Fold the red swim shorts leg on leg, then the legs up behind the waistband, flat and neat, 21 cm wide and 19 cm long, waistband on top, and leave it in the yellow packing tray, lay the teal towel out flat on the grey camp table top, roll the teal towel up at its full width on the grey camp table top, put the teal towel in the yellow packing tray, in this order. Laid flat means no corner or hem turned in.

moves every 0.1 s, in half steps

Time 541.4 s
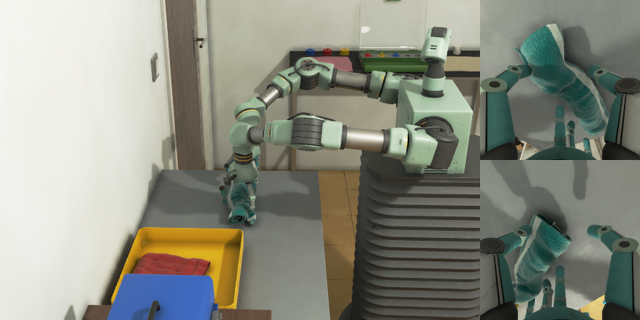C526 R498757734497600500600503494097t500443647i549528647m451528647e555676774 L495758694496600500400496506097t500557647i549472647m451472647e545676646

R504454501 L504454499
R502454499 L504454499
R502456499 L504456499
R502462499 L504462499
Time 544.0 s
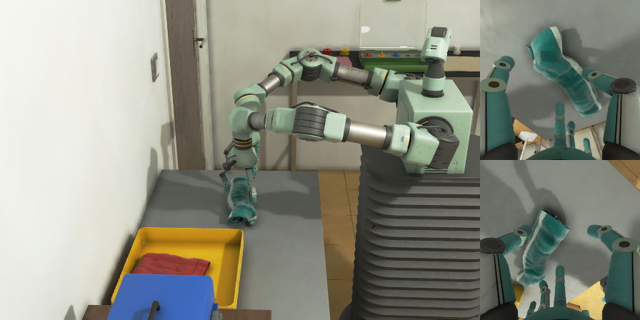C526 R498746734497600500600503494097t500443647i549528647m451528647e557668774 L495746694496600500400496506102t500547647i572458646m459477647e546668645

L502496499500494500500
L499498496500490500500
L496498495499480498500i501500500
L494500491499474498500
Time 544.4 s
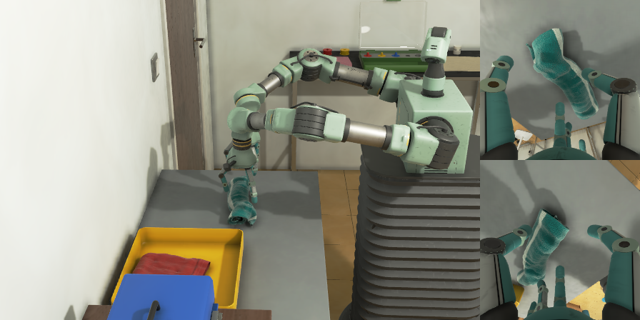C526 R498745734497600500600503494097t500443647i549528647m451528647e557668774 L495746694497600500400497498103t500547647i573458646m459477647e546668646

L493498489499468498500
L491500488502464499500
L491500488502462499500
L491502488502460499500
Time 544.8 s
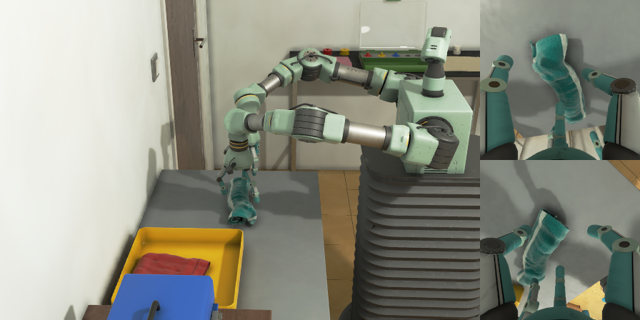C526 R498746734497600500600503494097t500443647i549528647m451528647e557668774 L492746692498600500403498477103t500547647i573458646m459477647e546670646

L491504490499460498500
L493506489499460498500
L493506489499462498500
L493506489500462500500
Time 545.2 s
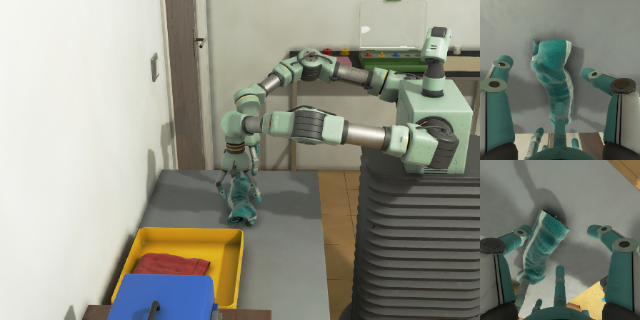C526 R498746734497600500600503494097t500443647i549528647m451528647e557668774 L491748690499600500411499454103t500547647i573458646m459477647e546672647

L493506489500462500500
L494508491500462500500
L494508491502460499500
L495510491501460498500
